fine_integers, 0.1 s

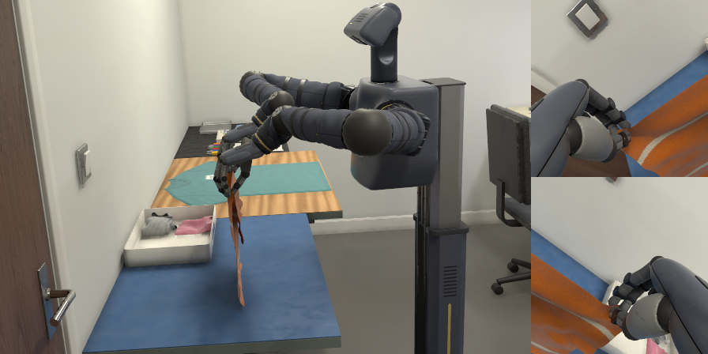R 468 -40 313, 23 0 -97, 97 -3 23, 0, tips 15 43 122, 22 56 125, 4 55 124, -12 52 122, -28 54 109. L 487 179 313, 22 -4 -97, -96 15 -22, 0, tips 15 -42 123, 21 -55 126, 4 -54 125, -13 -49 121, -27 -51 109. Base. Camera 552 1682 748, -10 -96 -26, -99 12 -6
46813,-3965,31323,21351,20665,2446,0,1513,4283,12229,2176,5597,12473,398,5520,12384,-1242,5214,12154,-2753,5415,10915,48731,17913,31323,-19402,22706,-2576,0,1548,-4166,12317,2077,-5532,12574,395,-5371,12495,-1266,-4898,12122,-2745,-5096,10876,0,0,0

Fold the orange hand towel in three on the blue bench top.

50451,-4365,28860,21674,20937,1904,0,1661,5319,11825,2084,4823,12181,414,5394,12364,-1241,5159,12152,-2746,5447,10915,52347,17541,28785,-19648,22996,-1966,0,1676,-5511,11809,1998,-4471,12160,453,-5100,12311,-1267,-4937,12124,-2729,-5160,10874,-2,0,2
